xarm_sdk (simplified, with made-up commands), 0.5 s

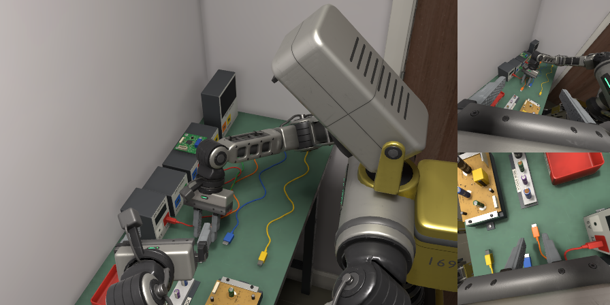R 430 -84 68, 4 41 -91, 99 -15 -2, 34. L 379 186 400, 15 -89 -43, -98 -20 8, 110. Base. Camera 102 704 1071, 23 -72 -66, -97 -26 -6
right.set_servo_cartesian([429.9, -83.7, 68.3, -178.7, -24.1, 81.0])
right.set_gripper_position(263)
left.set_servo_cartesian([378.6, 186.3, 399.6, 169.8, -64.3, -69.4])
left.set_gripper_position(850)
base.move(0.0, 0.0, 0.0)

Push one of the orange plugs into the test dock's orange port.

right.set_servo_cartesian([429.9, -76.8, 59.2, -178.9, -24.4, 82.5])
left.set_servo_cartesian([378.3, 186.2, 399.7, 169.7, -64.3, -69.3])
base.move(0.1, 0.0, 0.0)
